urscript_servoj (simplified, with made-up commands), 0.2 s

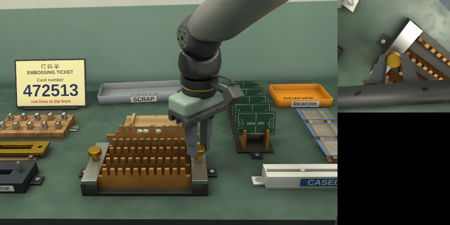R joints -53 6 -17 119 2 55 173, 355 235 867, 0 0 -100, -66 75 0, 24. Torso joints 342. Camera -205 260 1239, 88 5 -47, 4 -100 -3
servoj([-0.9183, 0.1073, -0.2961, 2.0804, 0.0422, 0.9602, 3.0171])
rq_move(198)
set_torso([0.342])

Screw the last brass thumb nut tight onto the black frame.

rq_move(164)
